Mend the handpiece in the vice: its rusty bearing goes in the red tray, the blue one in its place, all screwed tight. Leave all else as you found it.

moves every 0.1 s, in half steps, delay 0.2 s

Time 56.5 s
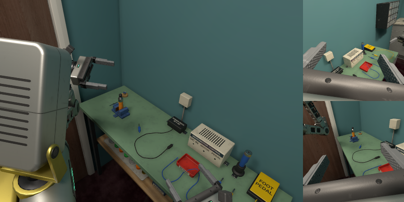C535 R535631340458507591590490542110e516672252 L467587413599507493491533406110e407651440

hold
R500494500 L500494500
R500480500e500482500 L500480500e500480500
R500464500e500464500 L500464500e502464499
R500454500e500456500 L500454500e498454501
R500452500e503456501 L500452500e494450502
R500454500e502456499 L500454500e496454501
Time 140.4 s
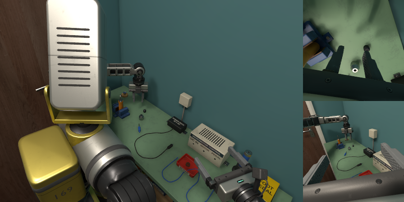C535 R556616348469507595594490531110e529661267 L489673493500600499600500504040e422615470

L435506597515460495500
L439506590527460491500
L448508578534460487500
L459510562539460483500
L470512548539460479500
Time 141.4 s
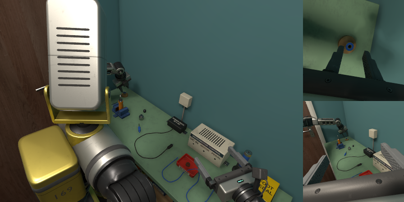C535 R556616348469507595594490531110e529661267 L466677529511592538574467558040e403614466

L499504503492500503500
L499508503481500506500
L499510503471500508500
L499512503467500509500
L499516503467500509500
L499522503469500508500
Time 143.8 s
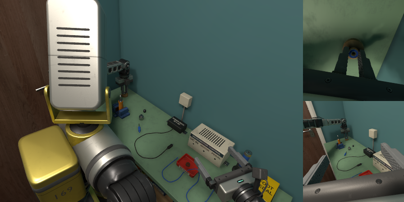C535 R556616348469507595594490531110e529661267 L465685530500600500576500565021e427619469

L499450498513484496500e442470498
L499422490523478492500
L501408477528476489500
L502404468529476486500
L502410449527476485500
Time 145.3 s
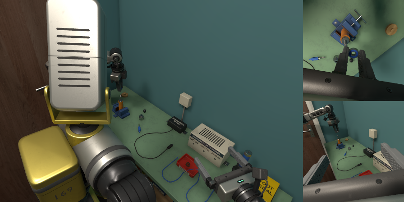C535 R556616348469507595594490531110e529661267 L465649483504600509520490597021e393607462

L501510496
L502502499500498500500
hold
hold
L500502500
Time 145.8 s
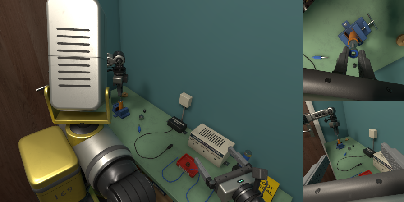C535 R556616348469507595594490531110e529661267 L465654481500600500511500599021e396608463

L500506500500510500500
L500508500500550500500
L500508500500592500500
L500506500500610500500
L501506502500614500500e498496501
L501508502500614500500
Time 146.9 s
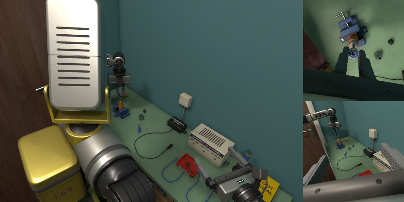C535 R556616348469507595594490531110e528660267 L465655481500600500600500501021e396608463

L500510500500616500500
L500512500501616502500
L500512500501616502500
L500512500498616501500e499496503
L498512501498616501500e501496502
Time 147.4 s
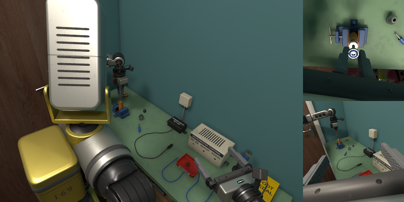C535 R556616348469507595594490531110e528660267 L465656481500600501546500411021e396609463

L498512501500616500500e498500501
L498512501501616502500
L498512501501616502500
L501514502499614503500
L501514502499614503500
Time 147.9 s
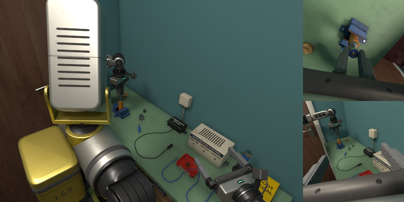C535 R556616348469507595594490531110e529661267 L465656481501600501442501418021e396609463

L499514503500616500500
L499514503500616500500
L501514502500616500500
L501514502501616502500e501498502
L501514502501616502500e501498502
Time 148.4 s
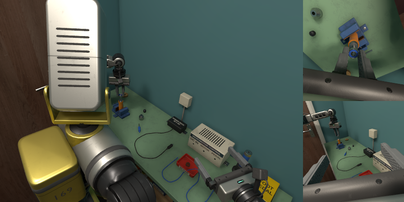C535 R556616348469507595594490531110e529661267 L465657481501600500401501514021e396609463

L501514502498608501500e499498503
L501514502498568501500
hold
hold
hold
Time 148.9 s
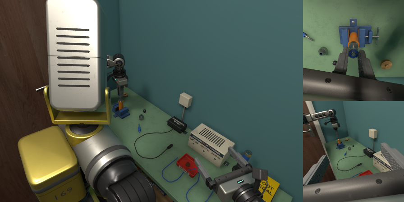C535 R556616348469507595594490531110e529661267 L465657481500600500453500588021e396608463

L501514502500452500500
L501514502500402500500
L501514502500384500500
L500514500498382501500
L500514500498382501500
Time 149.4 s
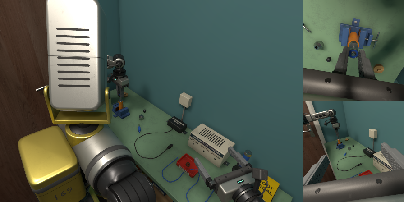C535 R556616348469507595594490531110e529661267 L465658481500600500427500568021e396609463

L500514500500382500500
L501514502500382500500
L501514502498382501500
L500514500498382501500
L500514500500382500500
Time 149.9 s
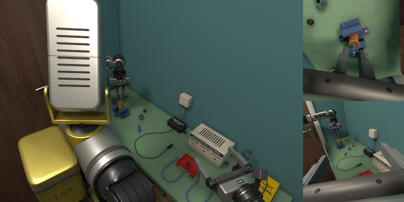C535 R556616348469507595594490531110e529661267 L465658481500600501406500466020e396609463

L500514500500382500500e498496501
L501514502500382500500e501496502
L501514502500382500500e499498503
L500514500498382501500
L500514500497380499500
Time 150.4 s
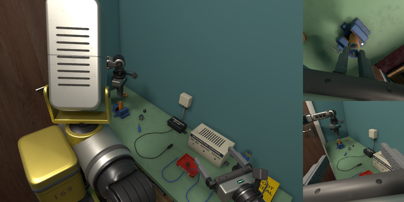C535 R556616348469507595594490531110e528660267 L465659481500600501487501401020e396609463

L500514500500380500500
L500514500500382500500
L500514500498382501500
L500514500498382501500
L501514502498382501500
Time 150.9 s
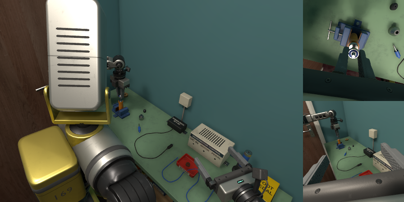C535 R556616348469507595594490531110e529661267 L465659481500600501582500443020e395609463

L500514500498382501500
L500514500500382500500
L500514500500382500500
L500514500498382501500
L501514502498382501500e501496502
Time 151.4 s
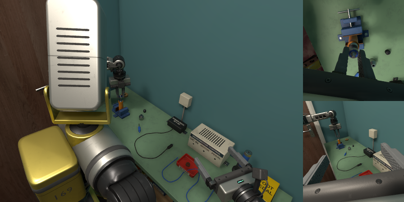C535 R556616348469507595594490531110e529661267 L465660481500600501588499547020e395609463

L501514502498398501500
L500514500500478500500
L500512500500564500500
L500514500498606501500
L501514502498614501500
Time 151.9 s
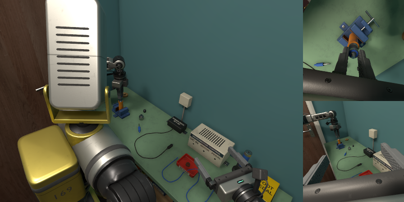C535 R556616348469507595594490531110e528660267 L465660481500600501529499596020e395609463

L501514502501616502500
L501514502501616502500
L501514502500616500500
L501514502500616500500
L501514502500616500500
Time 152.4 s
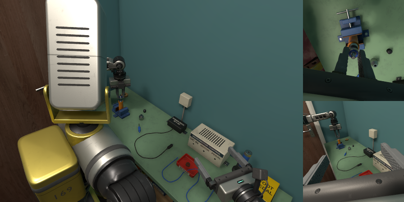C535 R556616348469507595594490531110e528660267 L465661481500600500597500522020e396610463

L501514502500616500500
Re502500499 L501514502500616500500e498494501
L501514502500616500500
L501514502500614500500
L501514502500614500500
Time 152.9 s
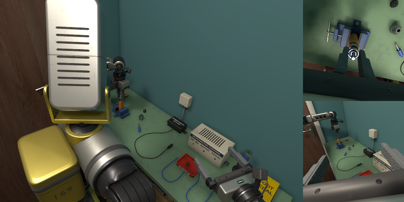C535 R556616348469507595594490531110e528660267 L465661481500600500564500423020e396609463

L501514502500616500500
L501514502500616500500
L501514502501616502500
L501514502501616502500
L500514500498616501500
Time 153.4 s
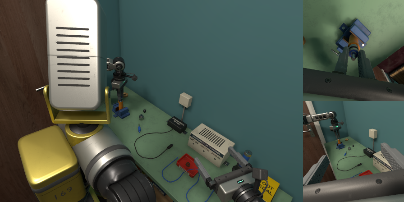C535 R556616348469507595594490531110e529660267 L465662481501600500472500404020e395609463

L501514502498616501500
L501514502500616500500
L501516502500616500500
L501516502500616500500
L501514502501616502500e501496502
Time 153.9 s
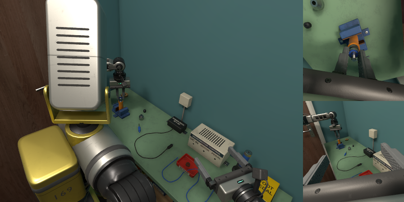C535 R556616348469507595594490531110e528660267 L465662481500600500400500492020e396610463

L501514502501616502500
L500514500500608500500
L501514502500566500500
L501514502498524501500
hold
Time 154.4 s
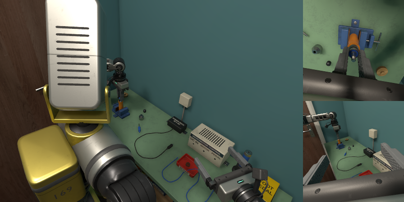C535 R556616348469507595594490531110e528660267 L465663481500600500446500584020e395609463

hold
L501514502500454500500
L501514502500410500500
L500514500500394500500
L500514500498390501500
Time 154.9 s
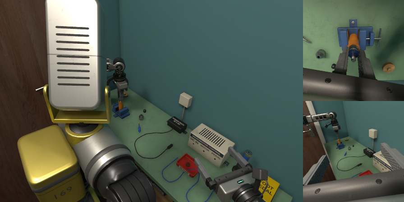C535 R556616348469507595594490531110e528660267 L465663481500600500444500583020e395609463

L501514502498390501500
L501514502498392501500
L500514500500392500500
L500514500500390500500
L500514500500390500500
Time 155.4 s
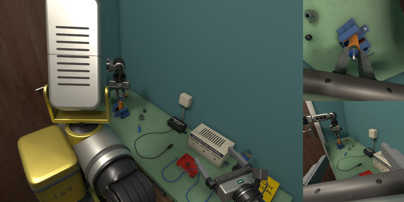C535 R556616348469507595594490531110e528660267 L465663481500600500400500497020e396610463

Re502500499 L501514502498390501500e501496502
L501512502498392501500
L501512502500392500500
L500510500500390500500
L500510500500398500500
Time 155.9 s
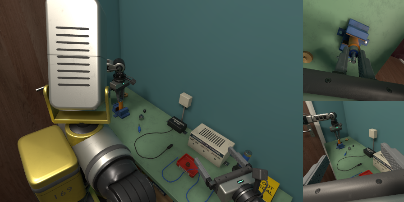C535 R556616348469507595594490531110e528660267 L465664481500600500441500419020e396609463

L501506502500436500500
L501502502500476500500
hold
L501502502500496500500
hold
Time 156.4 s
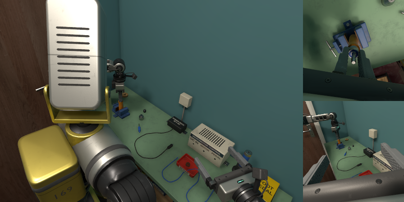C535 R556616348469507595594490531110e528660267 L465664481500600500514500401020e396610463

hold
L500502500500500500518
hold
hold
hold
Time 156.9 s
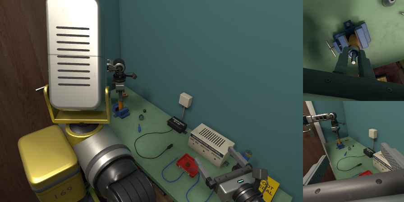C535 R556616348469507595594490531110e528660267 L465664481500600500515500401032e396610463

L500484500500498500500
L500458500
L511432496505498496503
L532418487516496491500
L558432477525494485504
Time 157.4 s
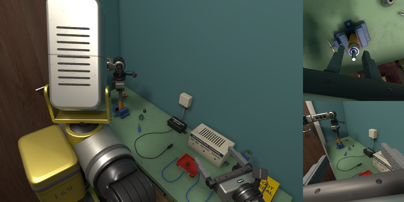C535 R556616348469507595594490531110e528660267 L465660481500600500516500401038e396609463

Re502500499 L584468466526494483500e542492518
L593512463521496480504
L588550467518496477500
L568576471511496482500
L550588479504496488500
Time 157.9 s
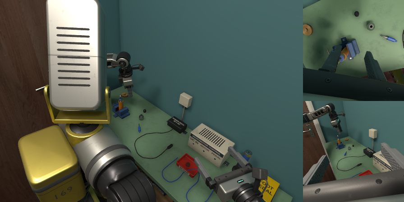C535 R556616348469507595594490531110e529660267 L483648474514597520522516404049e404608466

L534590487500496494500
L518582492497496497500
L509568495497496497500
L502554499499496498500
L500534500499496498500
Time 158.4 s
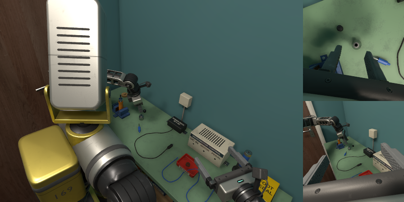C535 R556616348469507595594490531110e529660267 L495670468522594524527518405049e412615468

L499516498
hold
L500500500
hold
L501504502496500506500e509496503
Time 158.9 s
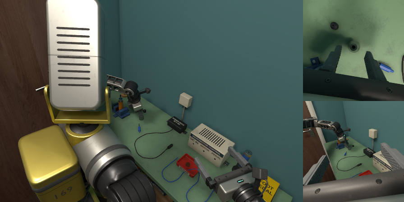C535 R556616348469507595594490531110e529660267 L496678468523594524530517406049e413618468

L504512505485500513500e527498506
L506518506479500520500e536500507
L506522504476500523500
L505526503477500520500
L505534503482500515500
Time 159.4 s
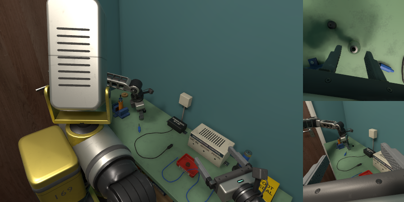C535 R556616348469507595594490531110e529660267 L497681469512598513529509405049e417618469

L501534502487500511500
L501528502494500506500
L500518500497500503500
hold
hold
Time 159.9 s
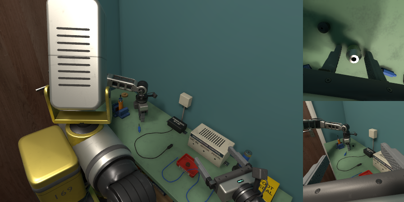C535 R556616348469507595594490531110e529660267 L497689469500600500528500404049e426621469

hold
L501500502502500499460
L501500502500500500460
L500500500500500500460
L500500500500500500490
L500484500503480497490
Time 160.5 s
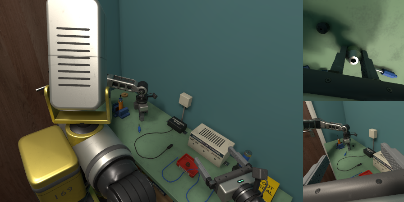C535 R556616348469507595594490531110e529660267 L497690469500600500528500404030e426621469

L498454501508446491490
L496422501511418482500
L489400504515402474500
L479390507514394466500
L466392511510392461500
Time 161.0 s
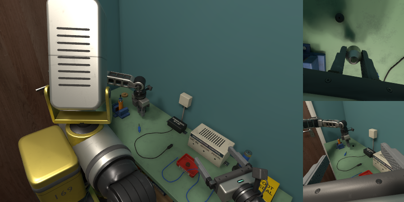C535 R556616348469507595594490531110e529660267 L497677470509599508568500427030e421619469

L451400516503394465500
L434412522491394473500
L423434528479394482500
L415460530468392492500
L419488529461392498500
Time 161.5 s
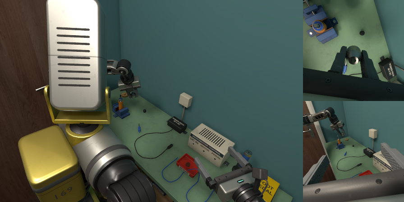C535 R556616348469507595594490531110e529660267 L483650474519594527595475518030e403611466

L434514524461392502500
L454530515465396503500
L477536508474406504500e501500502
L492530503485434505500
L500514500494470502500
